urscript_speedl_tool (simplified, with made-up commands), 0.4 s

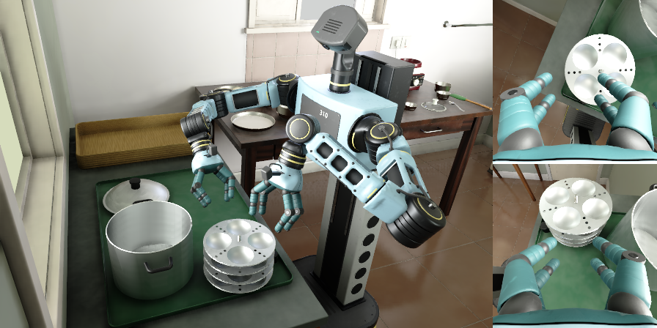R -55 613 903, 33 68 -65, -89 0 -46, 50, tips 19 -33 131, 19 33 131, -19 33 131, -19 -33 131. L 79 559 750, -28 92 -26, -71 -1 71, 64, tips 19 40 131, 19 -40 131, -19 -39 131, -19 39 131. Base. Camera 767, 2 49 87, 100 -4 0

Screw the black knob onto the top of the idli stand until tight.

right: speedl(in_tool([0.000, 0.000, 0.000, 0.00, 0.00, 0.00]), a=5)
right: rq_move(141)
right: set_thumb([0.000, 0.000, 0.000])
right: set_index([0.000, 0.000, 0.000])
right: set_middle([0.000, 0.000, 0.000])
right: set_ring([0.000, 0.000, 0.000])
left: speedl(in_tool([-0.049, 0.012, -0.019, 0.36, -0.14, -1.13]), a=5)
left: rq_move(109)
left: set_thumb([0.000, 0.000, 0.000])
left: set_index([0.000, 0.000, 0.000])
left: set_middle([0.000, 0.000, 0.000])
left: set_ring([0.000, 0.000, 0.000])
set_base([0.000, 0.000, 0.000])
